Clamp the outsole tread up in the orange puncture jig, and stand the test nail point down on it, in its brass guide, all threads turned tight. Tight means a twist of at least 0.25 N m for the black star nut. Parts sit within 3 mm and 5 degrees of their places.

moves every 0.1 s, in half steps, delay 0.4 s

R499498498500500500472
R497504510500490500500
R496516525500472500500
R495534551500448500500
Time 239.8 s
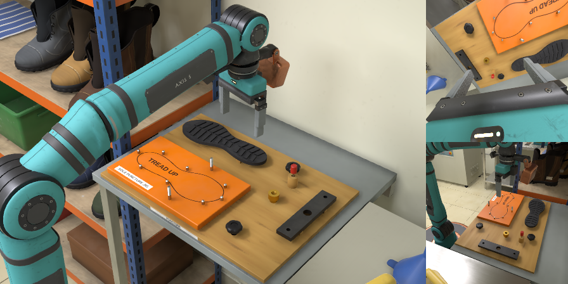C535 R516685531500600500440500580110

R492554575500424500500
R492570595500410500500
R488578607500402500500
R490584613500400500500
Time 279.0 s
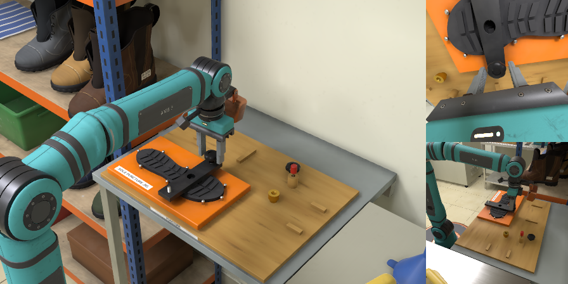C535 R499724551500600500416500554048

R499498498500354500500
R499498498500352500500
R499496498500352500500
R499496498500352500500
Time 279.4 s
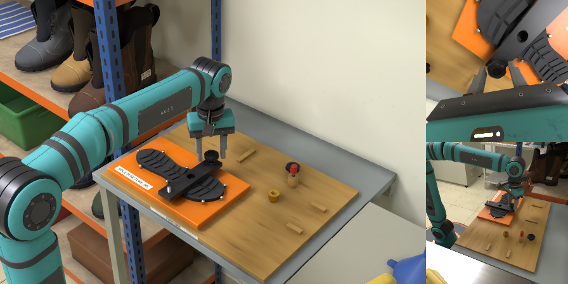C535 R499725551500600500403500474048

R499498498500352500500
R499498498500352500500
R499498498500352500500
R499498498500360500500
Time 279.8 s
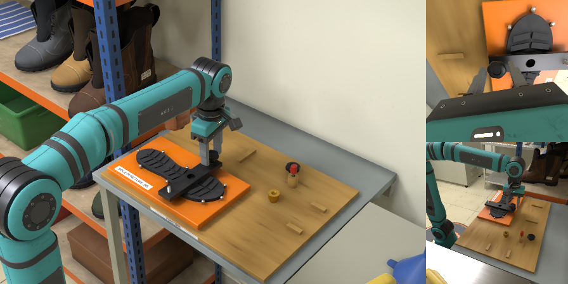C535 R499725551500600500454500411048

R499498498499398498500
R499498498499452498460
R499498498499526498460
R499498498500586500460
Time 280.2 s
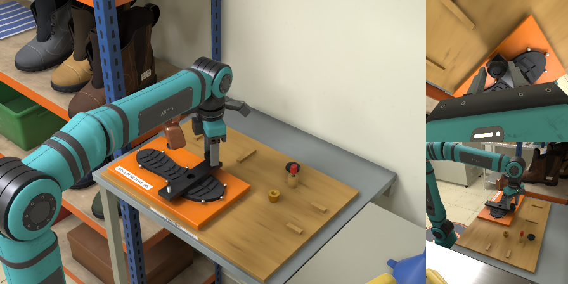C535 R499725551500600501535501406048

R499498498500626500490
R499498498500642500490
R499498498500646500490
R499498498500648500500
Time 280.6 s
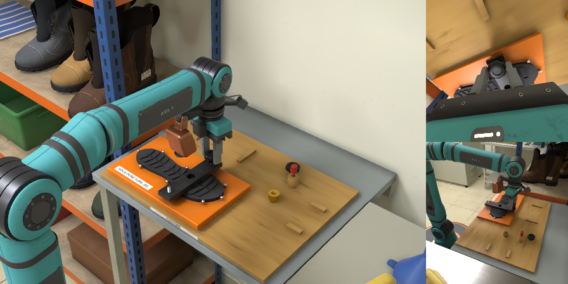C535 R499725551500600500555500416038

R499498498500648500500
R499498498500648500500
R499496498500648500500
R499496498500648500500
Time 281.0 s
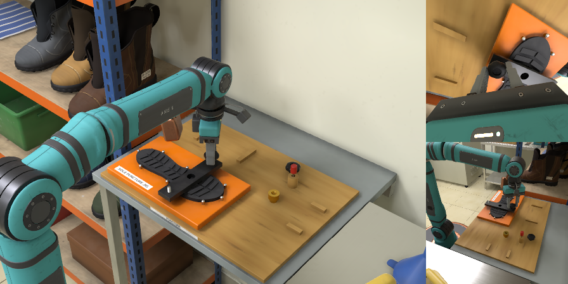C535 R499725551500600500480500402038

R499496498500648500500
R499496498500648500500
R499496498500648500500
R499496498500648500500
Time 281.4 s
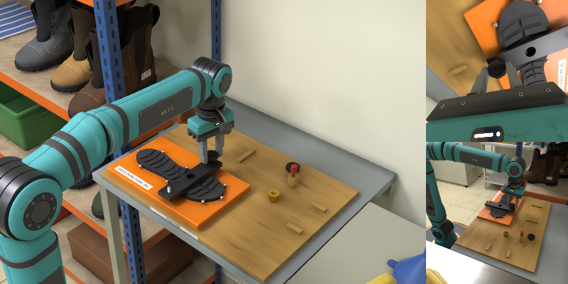C535 R499725551500600500414500449038

R499496498500648500500
R499496498500648500500
R499496498500648500500
R499496498502648499500
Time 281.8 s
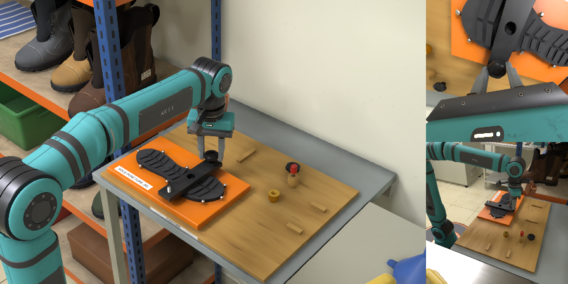C535 R499725551500600500405500530038

R499496498502648499500
R499496498500648500500
R499496498500648500500
R499496498500648500500
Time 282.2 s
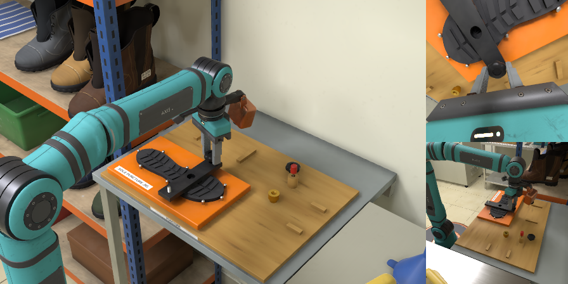C535 R499725551500600500458500591038

R499496498500648500500
R499496498500648500500
R499496498500648500500
R499496498500648500500
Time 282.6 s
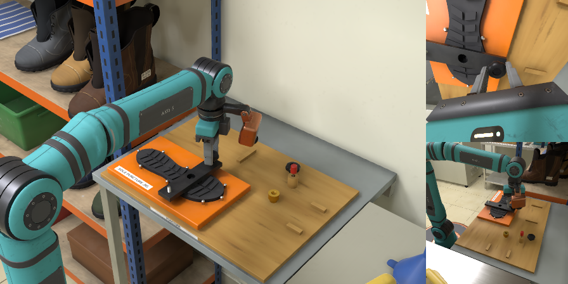C535 R499725551500600500540500592038

R499496498500648500500
R499496498500640500500
R499496498500602500500
hold
